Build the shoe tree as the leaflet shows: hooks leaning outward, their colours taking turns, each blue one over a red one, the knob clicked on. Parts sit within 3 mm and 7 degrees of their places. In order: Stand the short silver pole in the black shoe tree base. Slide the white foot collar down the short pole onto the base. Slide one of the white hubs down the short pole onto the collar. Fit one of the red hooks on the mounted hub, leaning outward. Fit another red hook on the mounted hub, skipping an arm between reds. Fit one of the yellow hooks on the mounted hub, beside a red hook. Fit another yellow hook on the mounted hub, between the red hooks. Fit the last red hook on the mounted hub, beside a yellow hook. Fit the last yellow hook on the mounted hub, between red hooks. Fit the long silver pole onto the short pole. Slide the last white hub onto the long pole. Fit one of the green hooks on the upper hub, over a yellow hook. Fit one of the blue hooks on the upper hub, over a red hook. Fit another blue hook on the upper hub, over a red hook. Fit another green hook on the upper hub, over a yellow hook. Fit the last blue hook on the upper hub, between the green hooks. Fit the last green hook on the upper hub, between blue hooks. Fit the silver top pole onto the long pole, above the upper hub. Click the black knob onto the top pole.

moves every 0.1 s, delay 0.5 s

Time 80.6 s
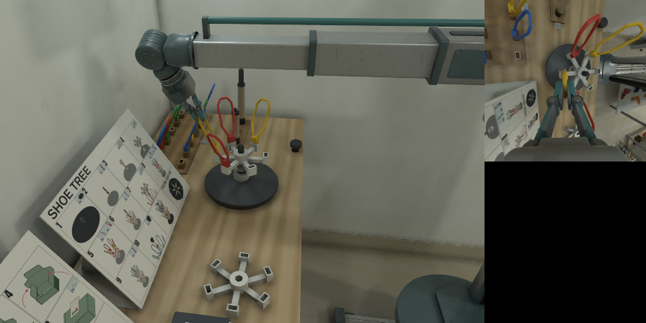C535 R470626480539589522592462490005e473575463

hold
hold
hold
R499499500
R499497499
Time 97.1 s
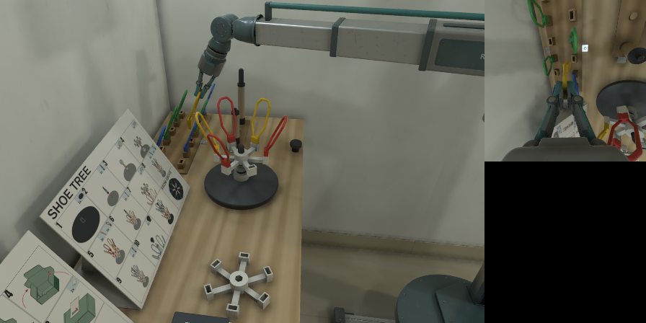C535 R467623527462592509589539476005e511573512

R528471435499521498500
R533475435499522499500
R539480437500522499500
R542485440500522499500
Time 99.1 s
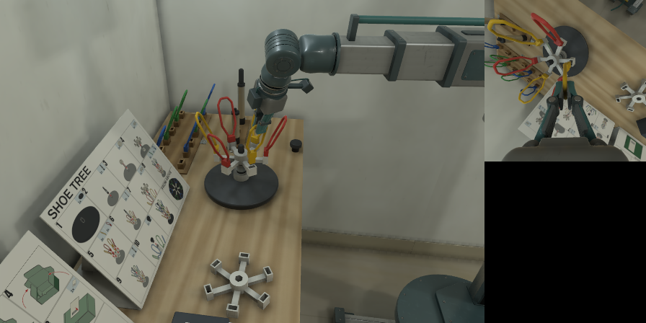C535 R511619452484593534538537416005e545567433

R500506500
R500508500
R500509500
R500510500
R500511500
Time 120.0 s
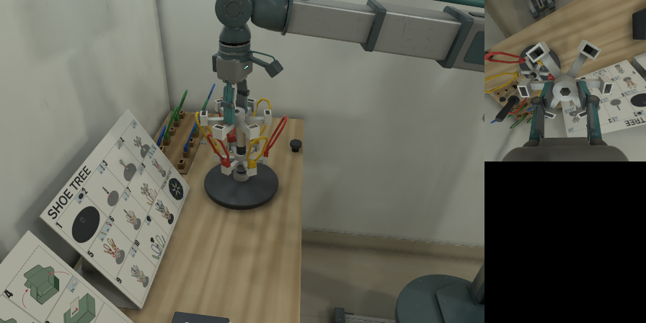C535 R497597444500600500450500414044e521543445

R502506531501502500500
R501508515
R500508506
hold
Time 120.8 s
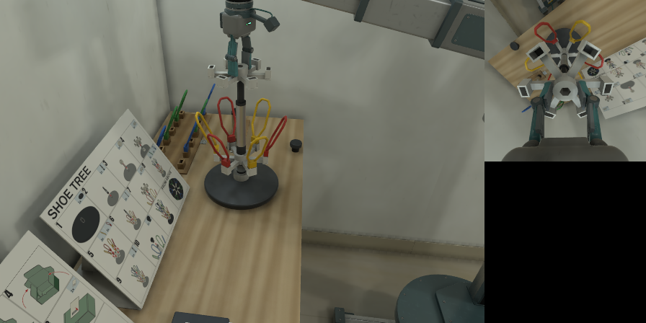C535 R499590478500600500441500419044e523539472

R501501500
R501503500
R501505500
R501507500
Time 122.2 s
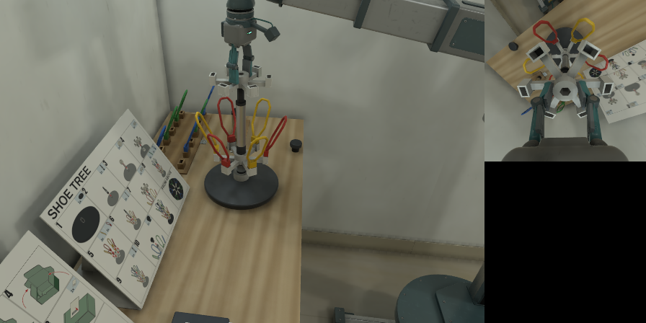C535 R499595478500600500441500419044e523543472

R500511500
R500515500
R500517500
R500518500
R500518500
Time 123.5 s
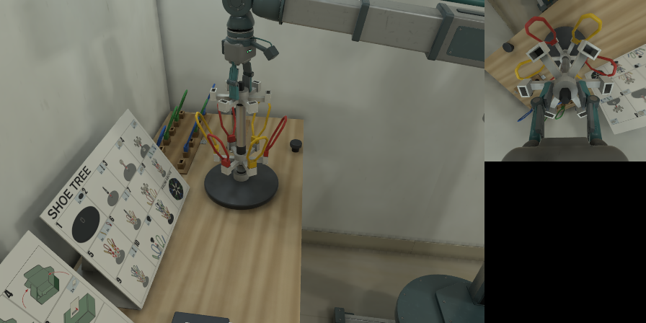C535 R499607478500600500441500419044e523552472

hold
hold
hold
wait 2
R500499500
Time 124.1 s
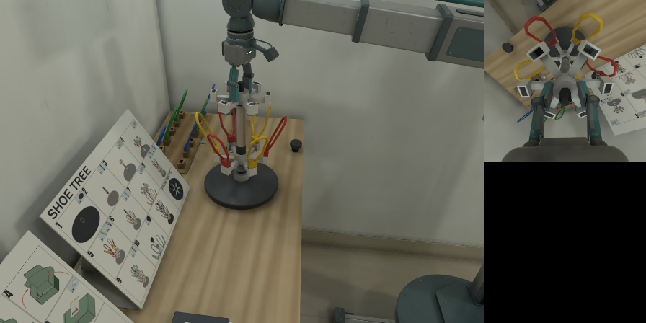C535 R499607478500600500441500419045e523553472

R500497500
R500494500
R500489500
R500484500
R499479500
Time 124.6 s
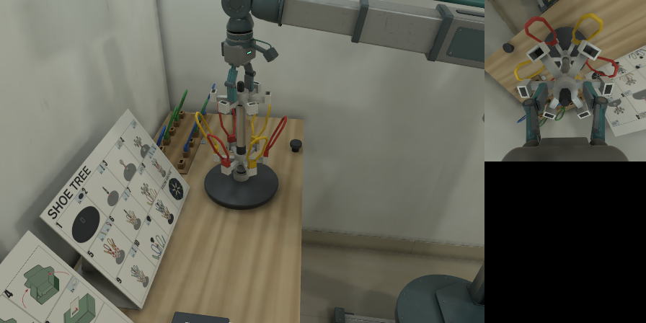C535 R499607478501600500441501419062e523553472

R498475502
R496473506
R493472512499500500462
R486479523
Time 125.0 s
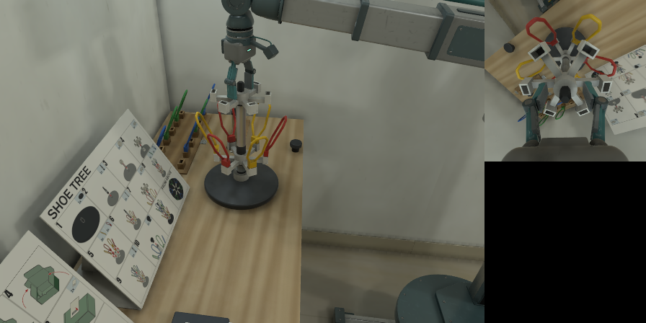C535 R499603478501600500441501419062e523550472

R480487533498499500500
R473500544497499500500
R470512552496499500500
R468522557496498500500
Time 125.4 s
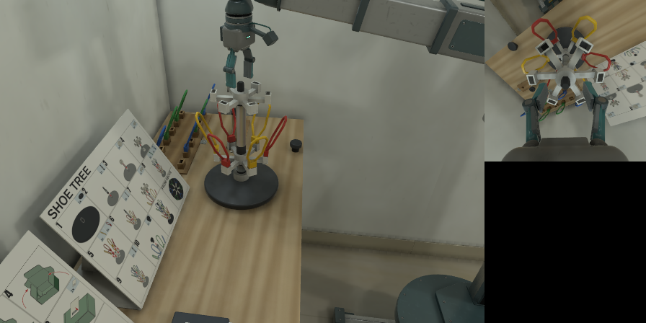C535 R498594480501600500441500419062e522543473

R468529559496498499500
R469534559495498499500
R471537558495498500500
R475541558495498500500
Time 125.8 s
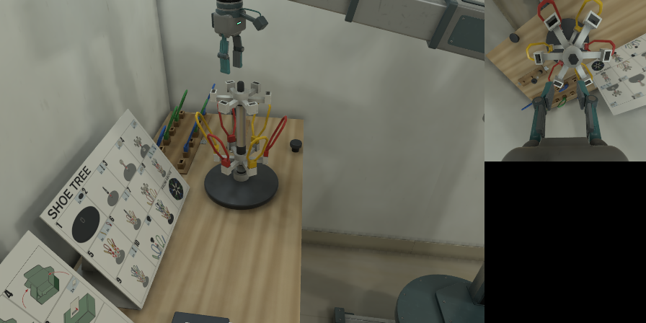C535 R489595494501600496442498419024e514541486

R477543557495497500500
R480546556495497500500
R480546556494498500500
R481548557495498500500
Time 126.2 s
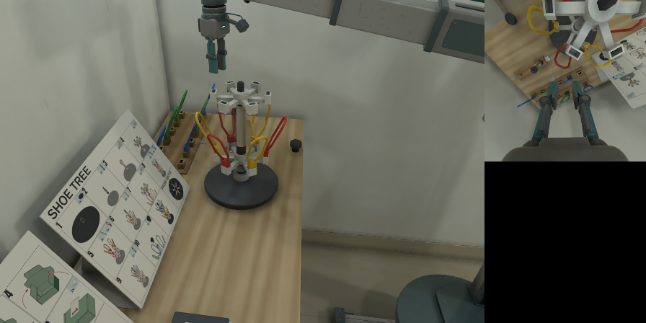C535 R479606513502600491444493417024e502550507

R481549558495498500500
R481550558496498500500
R482548554496498500500
R485542544
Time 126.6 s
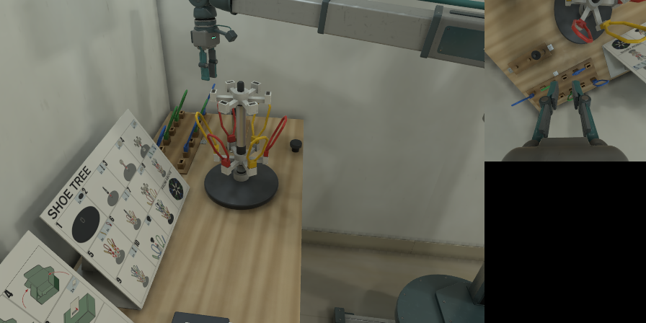C535 R472620532502599484446488416024e494563527

R489536531498499500500
R494526517
R498518507
hold
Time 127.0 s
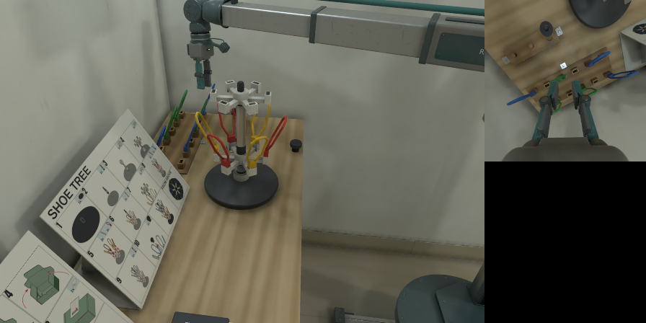C535 R467635548503598480448484416024e487578547

R500504499
hold
hold
hold
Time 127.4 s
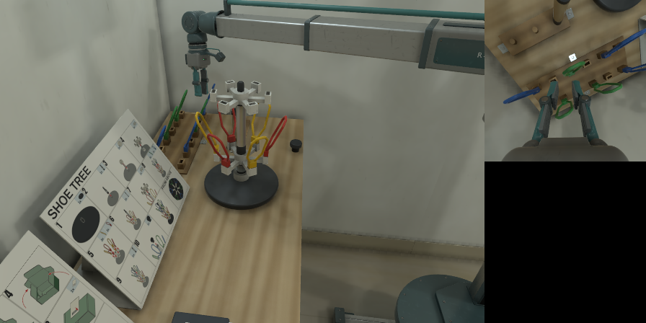C535 R464645556503597478449483416024e483587556

R499503499
R499507498
R500514497
R501519496
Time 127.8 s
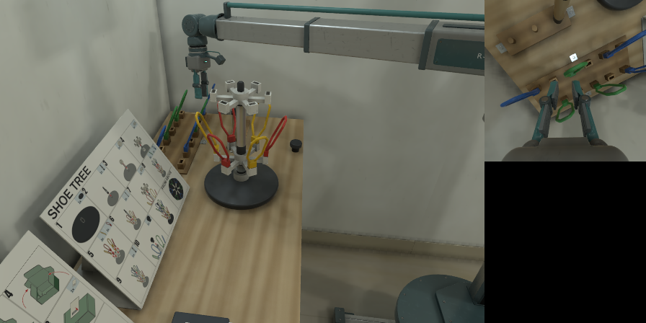C535 R464646556503598478449483416024e483588556

R501522495
R501524494
R501525494
R501523495
R501518496
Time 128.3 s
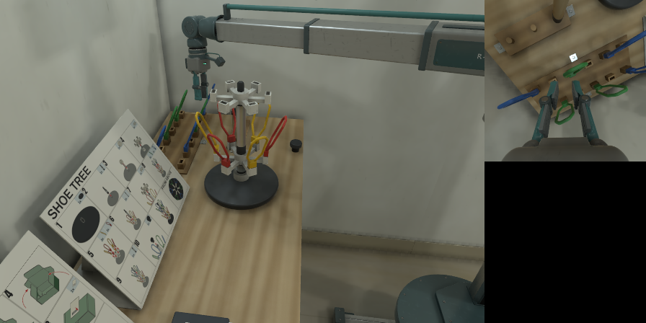C535 R464649555503598478449483416024e483591555

R500512498
R500507499
hold
hold
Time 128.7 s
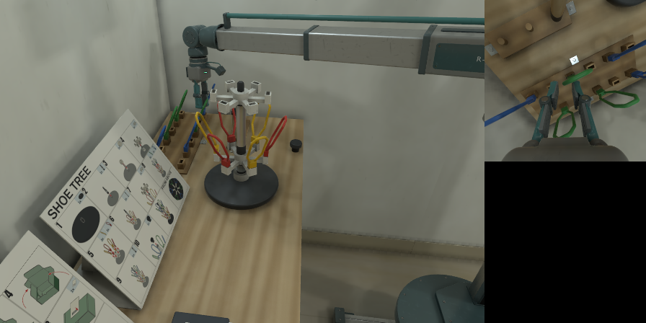C535 R464656554503598478449483416024e484599553

R500500500500500500476
hold
hold
hold
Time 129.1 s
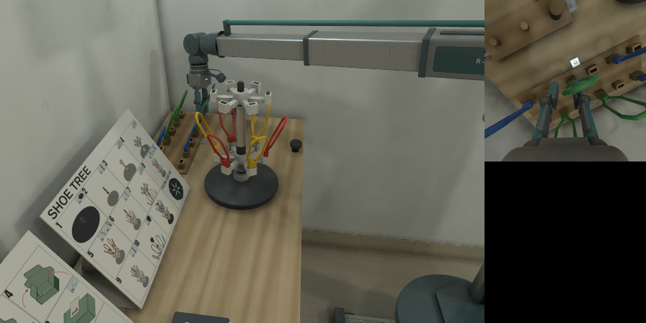C535 R464660553503598478449483416024e484601553

hold
hold
hold
hold
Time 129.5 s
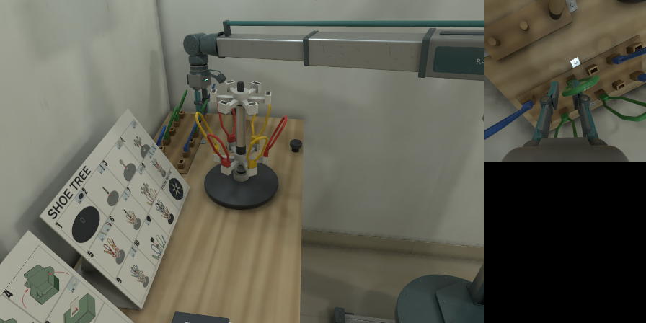C535 R464660553503598478449483416014e484602553

R500497500
R500494500
R500487500
R500481500
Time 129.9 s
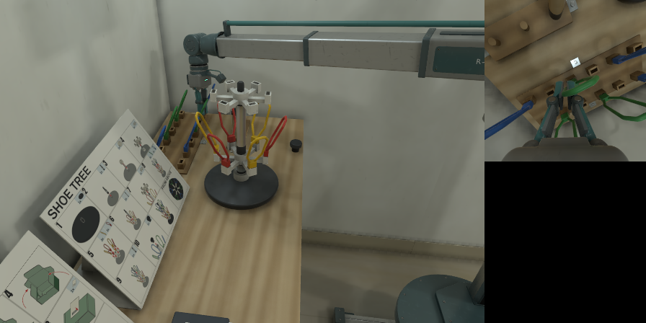C535 R464661553503598478449483416005e484602553

R500472499501496502500
R501463497501490503500
R501451493502479505500
R502441487503469507500
R503440480504462508500
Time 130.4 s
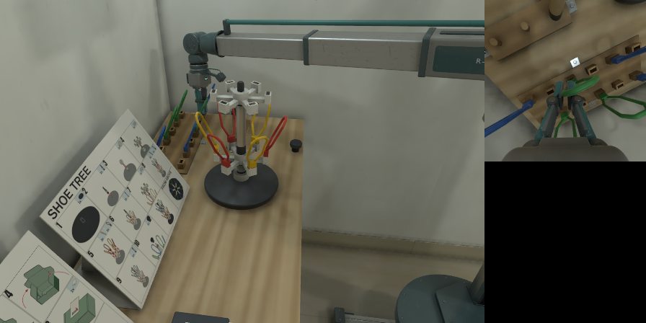C535 R464658553504598478449483416005e484599553

R504443475505459508500
R504450471506457508500
R504454469506456507500
R504457468506455507500
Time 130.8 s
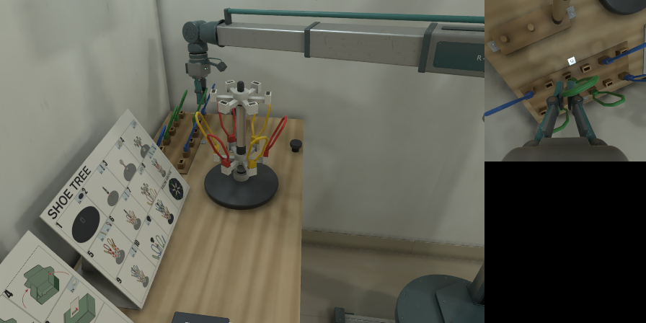C535 R465645552503598480462483409005e485585549

R504460468506455506500
R504461469506455505500
R504463469506455504500
R503463469506455503500
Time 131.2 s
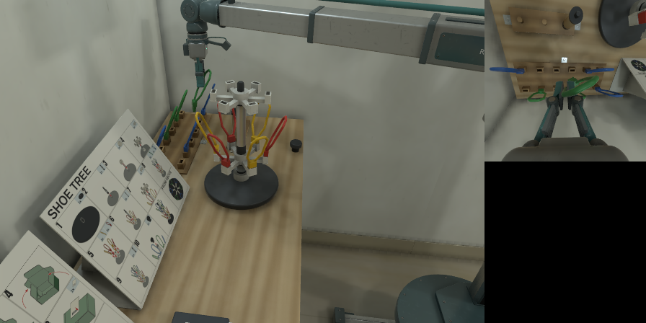C535 R466625542501599488514488402005e487569538

R503464470507455502500
R503464469507455502500
R503465469507455501500
R503466468507455500500
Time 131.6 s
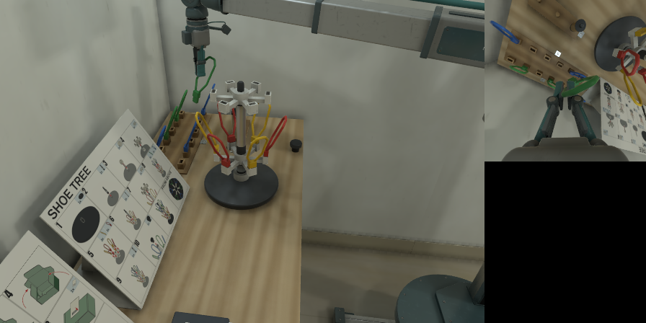C535 R467612532499600495561497421005e490557524

R503466466508454499500
R504467465508454499500
R504467462508455498500
R505469460508456497500
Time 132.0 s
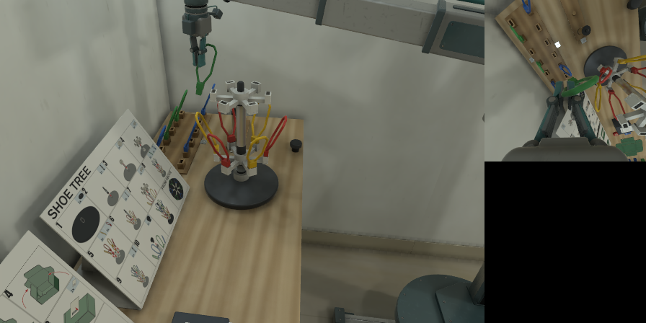C535 R468600522497600502592503461005e493546511

R505471457508456496500
R507475452508456495500
R508480447508457495500
R510485440508458494500
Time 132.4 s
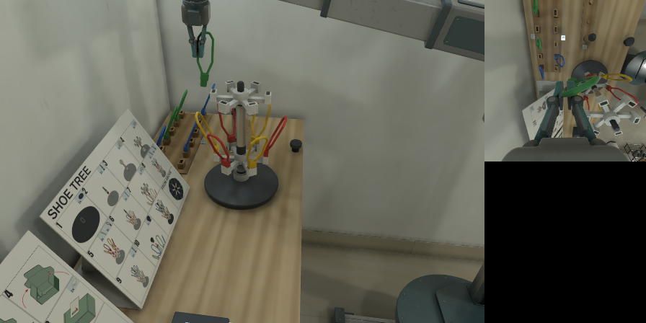C535 R469589511496599509599503513005e495537497

R510492438508461494500
R509500446507469495500
R507506460505478496500
R504510477502488498500
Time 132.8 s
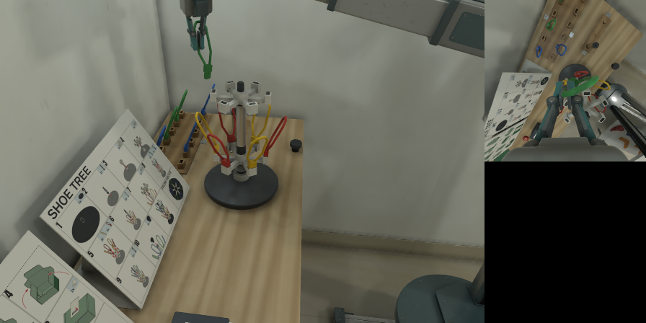C535 R471580495494599516581495559005e498530480

R502510489
R501508496
R500504499
R500501500500500500500
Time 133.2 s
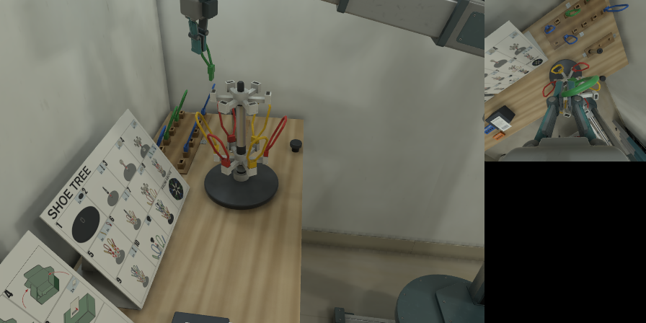C535 R474579479493597521555486582005e503529461

hold
hold
R500501501
R500503501499501500500
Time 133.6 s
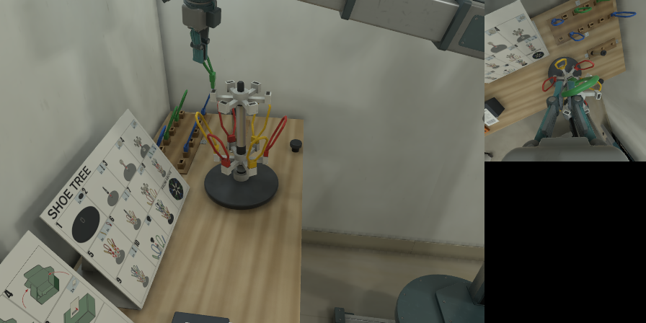C535 R475582474492597522548484586005e503532459

R500506501
R500508501
R500510500
R500510500
R500510500
R500510500
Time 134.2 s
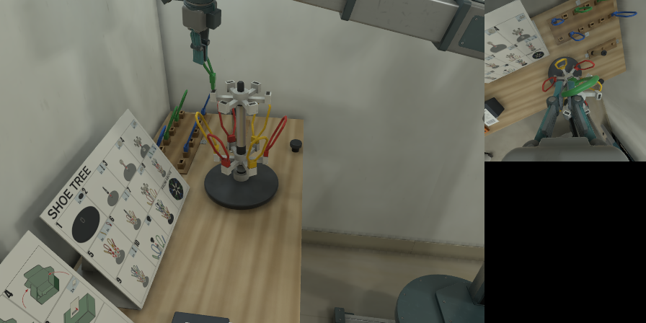C535 R475583475493597521549485586005e503532459

R500509500
R500507500
R500505500
hold
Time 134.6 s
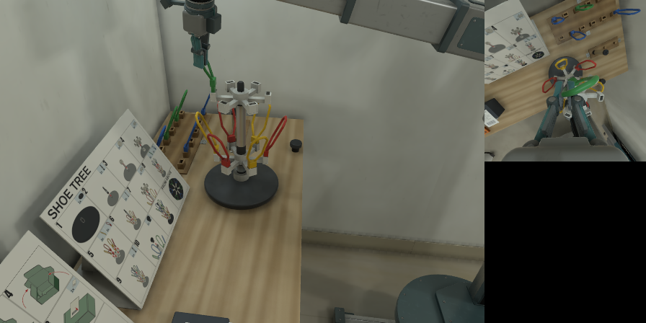C535 R475586475493597521549485586005e503535459

hold
hold
R500500500500500500518
hold
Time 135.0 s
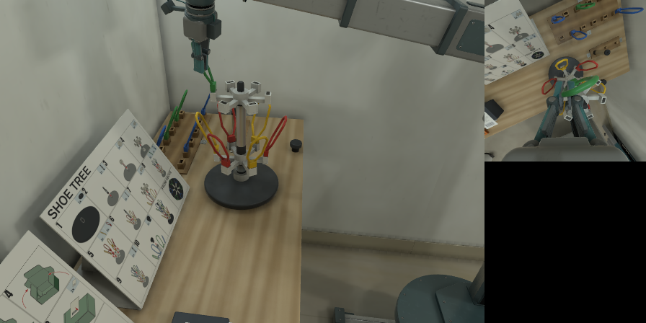C535 R475588475493597521549485586005e503537459

hold
hold
hold
hold
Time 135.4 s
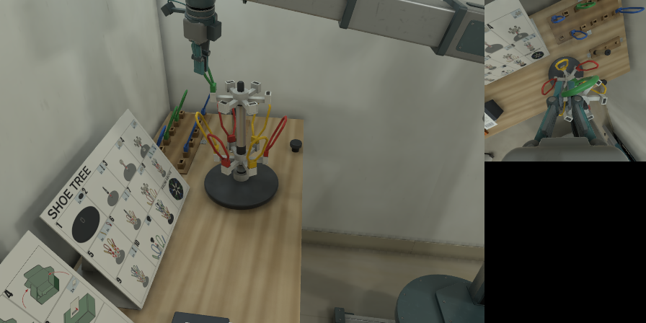C535 R475589475493597521549485586005e503538459

R500499500
R500496499
R501491498
R501482496
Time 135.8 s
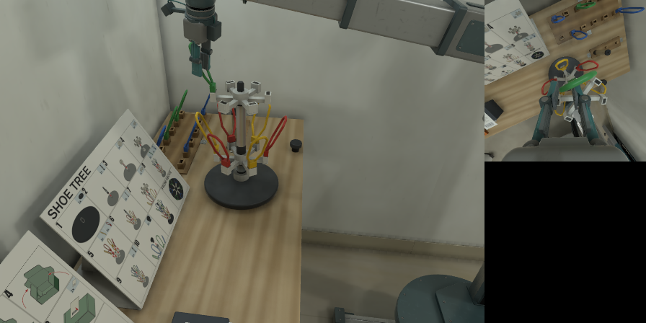C535 R475589475493597521549485586024e503538459

R502474494
R502466493
R502462493
R497465500
R489469509
R478476523498504501500
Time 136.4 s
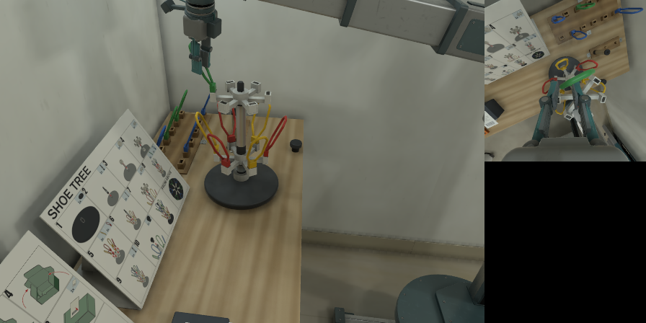C535 R475585474493597521549485586024e503534459

R469481534496508504500
R464491541494512506500
R464502542493515508500
R468520541491518509500
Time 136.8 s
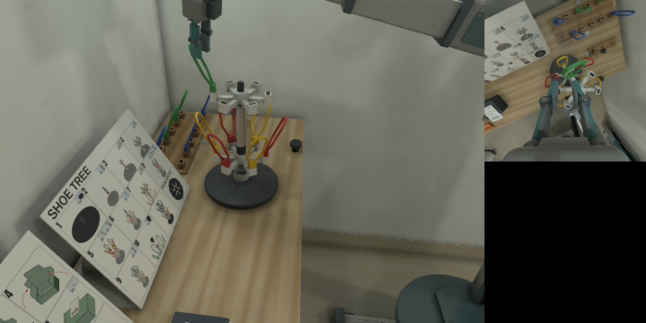C535 R474572473492597521549485586024e503523458

R471536539489521510500
R477552535486525511500
R481563531483528512500
R486570526481530512500
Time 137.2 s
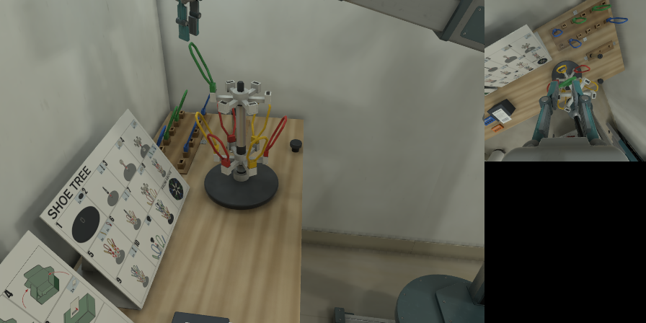C535 R465568483490598518557491582024e493519471

R489574523480531512500
R491576520479531511500
R491577517479530510500
R490578513479528508500
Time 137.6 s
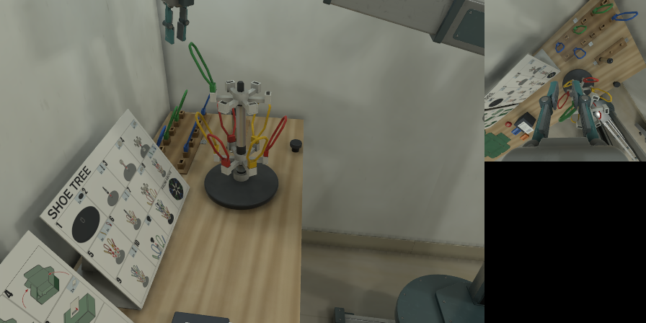C535 R456580496483598508575508565024e490532487

R488578509480526506500
R485575503482522505500
R482568499485518504500
R483552495490511502500
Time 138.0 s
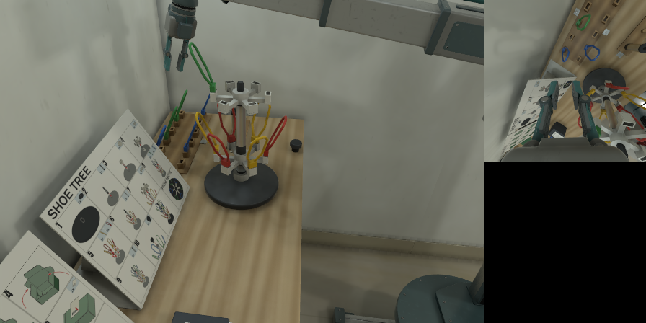C535 R452604503470595494590530531024e493555500

R486536495494506501500
R492519496
R496508498
hold
